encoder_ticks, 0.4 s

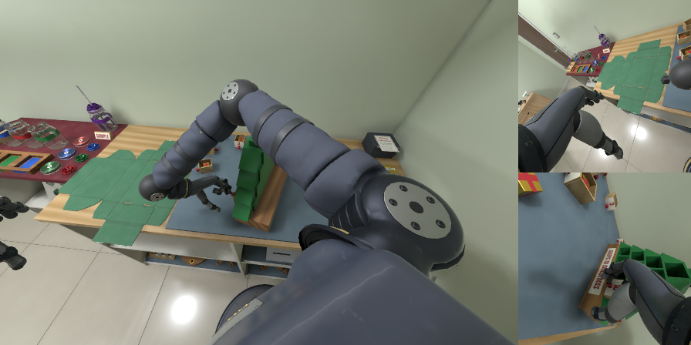R joints 95 9 -127 88 95 -106 123, 433 -168 88, -56 -30 -77, 47 -88 0, 58, tips 15 10 124, 24 83 125, 6 83 125, -10 40 66, -22 39 60. L joints 113 56 -91 130 76 -86 74, 460 180 332, 0 0 -100, -100 0 0, 96, tips 15 12 123, 21 -106 124, 4 -106 125, -13 -107 122, -28 -104 102. Torso joints 751. Base. Head -42 50. Camera 108 -51 618, 48 -43 -77, -67 -74 0
3127,2153,603,3049,3129,841,3452,58,15,10,124,24,83,125,6,83,125,-10,40,66,-22,39,60,3328,2684,1018,3523,2910,1074,2894,96,15,12,123,21,-106,124,4,-106,125,-13,-107,122,-28,-104,102,751,0,0,2048,1572,2616

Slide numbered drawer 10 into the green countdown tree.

3133,2175,601,3099,3129,843,3483,58,15,10,124,24,83,125,6,84,125,-10,40,66,-21,39,59,3328,2684,1018,3523,2910,1074,2894,96,15,12,123,21,-106,124,4,-106,125,-13,-107,122,-28,-104,102,751,0,0,2048,1572,2616
